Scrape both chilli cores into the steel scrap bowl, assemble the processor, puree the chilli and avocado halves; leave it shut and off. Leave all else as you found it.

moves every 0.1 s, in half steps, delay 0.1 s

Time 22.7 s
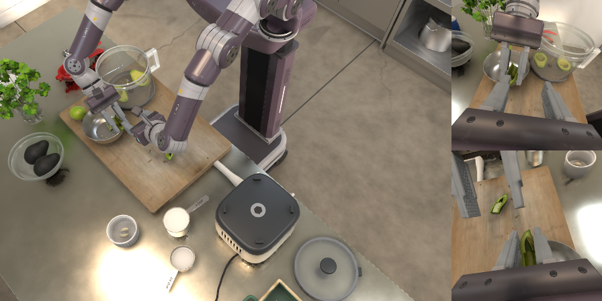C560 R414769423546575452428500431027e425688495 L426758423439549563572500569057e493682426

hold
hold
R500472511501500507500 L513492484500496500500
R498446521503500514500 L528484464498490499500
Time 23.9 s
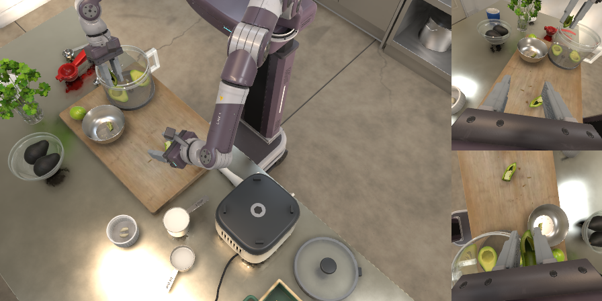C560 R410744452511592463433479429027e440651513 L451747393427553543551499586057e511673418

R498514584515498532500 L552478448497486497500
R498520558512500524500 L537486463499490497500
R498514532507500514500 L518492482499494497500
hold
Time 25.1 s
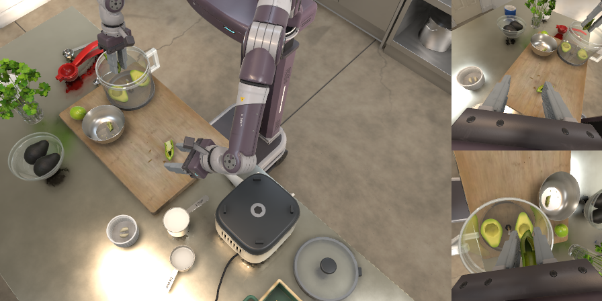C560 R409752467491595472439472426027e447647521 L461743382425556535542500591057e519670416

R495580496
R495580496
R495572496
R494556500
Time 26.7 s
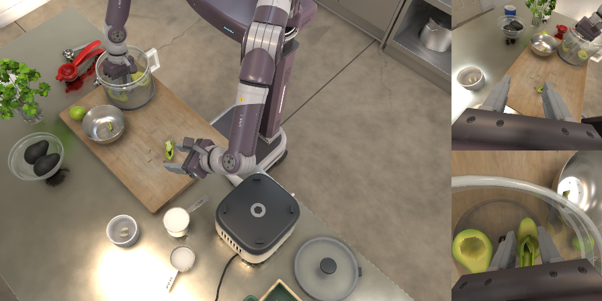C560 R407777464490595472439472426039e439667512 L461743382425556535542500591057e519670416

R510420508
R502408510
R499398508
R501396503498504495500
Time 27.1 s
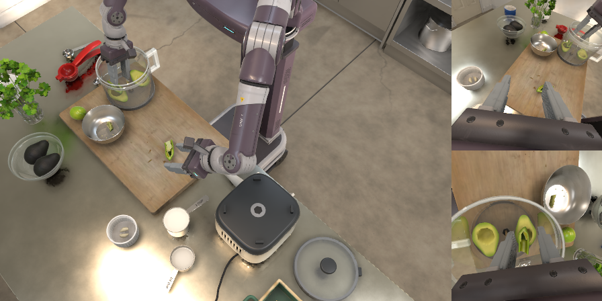C560 R408759466490595471439471426039e443654516 L461743382425556535542500591057e519670416

R510402491493510491507
R529432458486524481500
R545470423479534472504
R554514408478534469500
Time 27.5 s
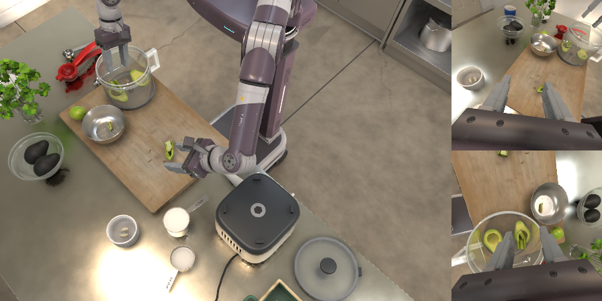C560 R412742460495594465428472436050e448643521 L461743382425556535542500591057e519670416

R556544407480532474503
R558562414483528478500
R560566419482524480503
R560568423484522482500
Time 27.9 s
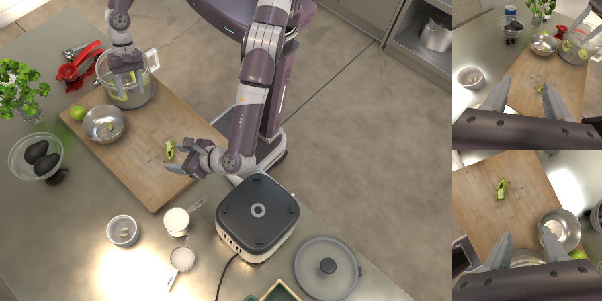C560 R424752440502589454412480457056e448651511 L461743382425556535542500591057e519670416

R561570426484522482500e510566439 Le498504499
R563570427484522482500
R561570426485522483500
R564566429484522482500
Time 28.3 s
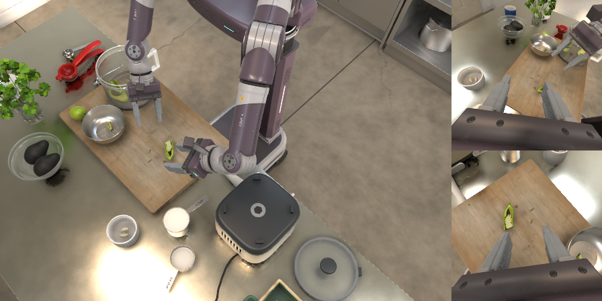C560 R437768423505583444404489474056e450665499 L461743382425556535542500591057e519670416

R561558437484522482500
R553542451486518486500
R541528465489514489500
R523514481
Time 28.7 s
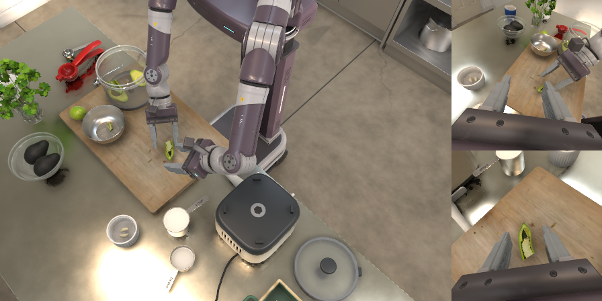C560 R449779410506577436401498489056e457684495 L461743382425556535542500591057e519670416

hold
hold
hold
R499498502
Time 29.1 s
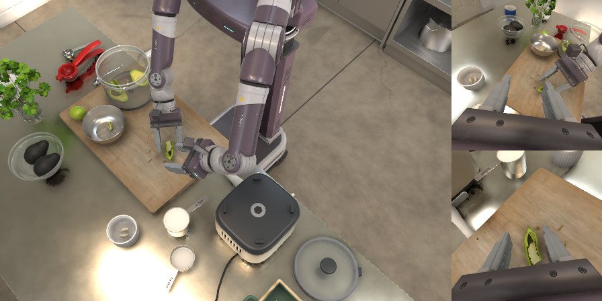C560 R451780408506576435400500491056e459688494 L461743382425556535542500591057e519670416

hold
R500500500498500499497
R498514495498500499496
R495528487500498500500
R495532491500498500497
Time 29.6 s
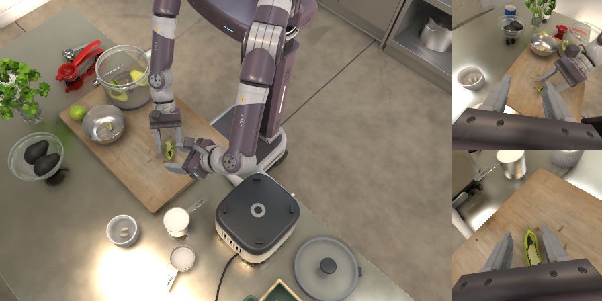C560 R451782407506575434400500491052e458690494 L461743382425556535542500591057e519670416

R499526497
R501512503498500499497
R500502504
R500498504500500500497
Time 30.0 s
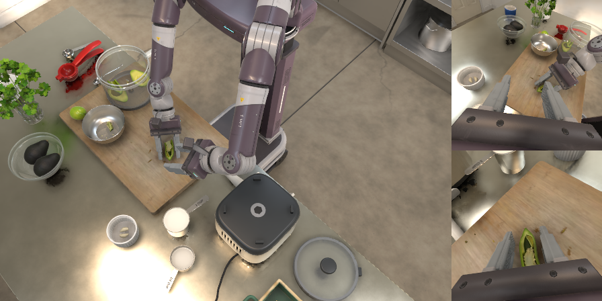C560 R450787405507575434401500490046e458695492 L461743382425556535542500591057e519670416

hold
R501498503500500500497
hold
R500498504500500500497
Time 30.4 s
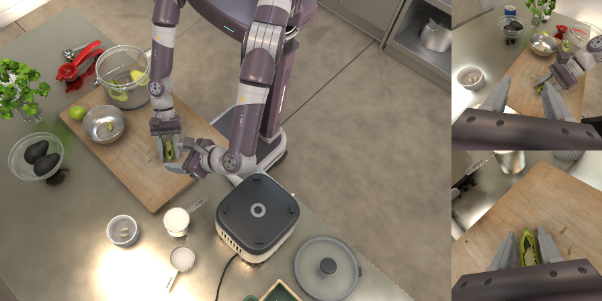C560 R450787405507575435401500490040e458695492 L461743382425556535542500591057e519670416

hold
R500498504500500500497
hold
R499498502500500500497
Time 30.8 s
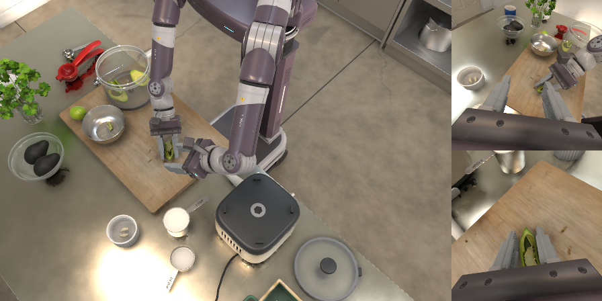C560 R450787405507575435401500490034e458695492 L461743382425556535542500591057e519670416

hold
R501498503499500502497
hold
R500498504498500499497
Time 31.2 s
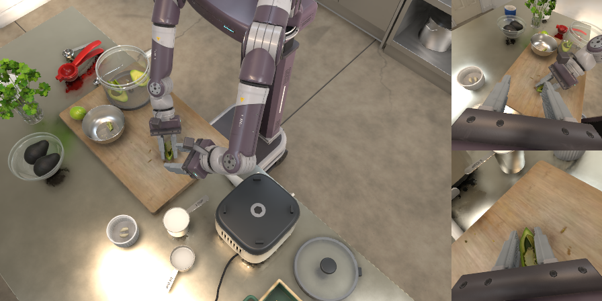C560 R450787405507575435401500490028e458695492 L461743382425556535542500591057e519670416

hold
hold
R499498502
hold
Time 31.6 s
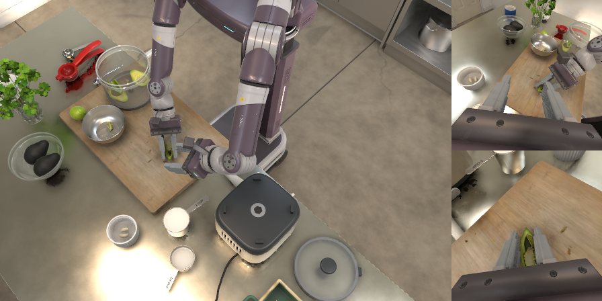C560 R450787405507575434401500490027e458696492 L461743382425556535542500591057e519670416

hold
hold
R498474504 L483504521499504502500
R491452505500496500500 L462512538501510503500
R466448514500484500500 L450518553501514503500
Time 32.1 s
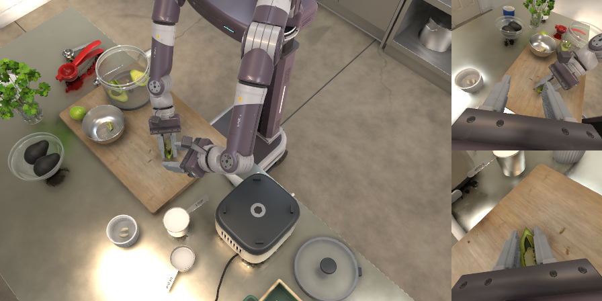C560 R450784405507575434401500489027e458694492 L458744384425555537544500590057e519670416

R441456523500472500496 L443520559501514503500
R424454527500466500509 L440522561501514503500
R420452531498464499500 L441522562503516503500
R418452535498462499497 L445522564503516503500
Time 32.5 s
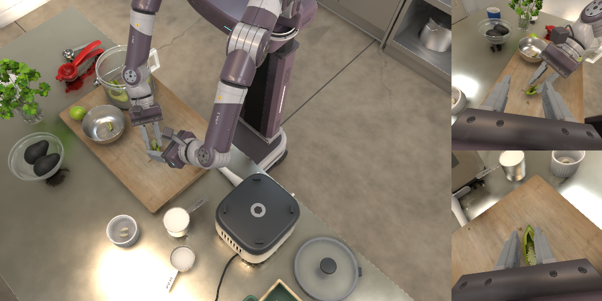C560 R437774410520575437405499470027e448684492 L446749396429554545554500584057e510673419

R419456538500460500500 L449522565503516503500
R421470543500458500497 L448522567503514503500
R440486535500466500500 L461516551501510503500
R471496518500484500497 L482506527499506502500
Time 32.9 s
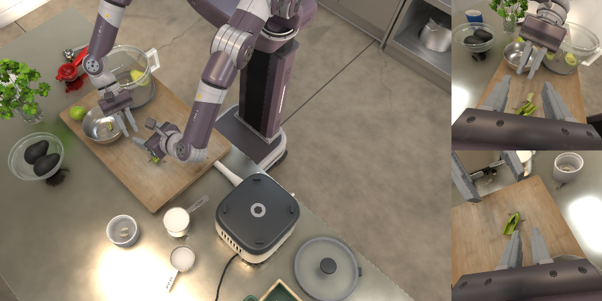C560 R419767418539575446419500442021e430682494 L434754410434551555563499577057e500679422

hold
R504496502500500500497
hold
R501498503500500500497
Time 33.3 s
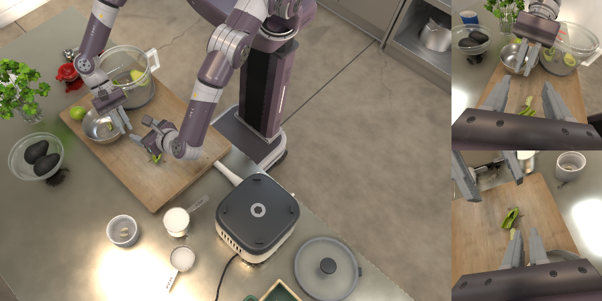C560 R418767419540575446420500441015e429683494 L434754411434551555564500577057e500679423

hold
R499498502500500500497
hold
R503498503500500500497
